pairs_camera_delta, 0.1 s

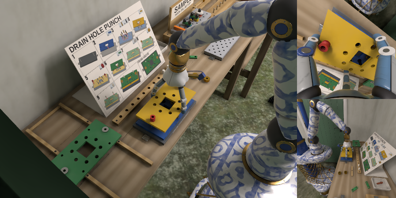R 95 -11 971, -2 66 75, -57 61 -55, 137, tips 0 -77 148, 67 38 148, -66 37 148. Base. Camera 768, 2 -67 -75

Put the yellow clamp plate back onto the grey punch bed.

position x=-1 y=+2 z=-1 rotation rx=-0.1 ry=+0.0 rz=+0.0 grip=-15 thumb thumb_x=+2 thumb_y=+8 thumb_z=+2 index index_x=-45 index_y=-9 index_z=+3 middle middle_x=+44 middle_y=-10 middle_z=+2
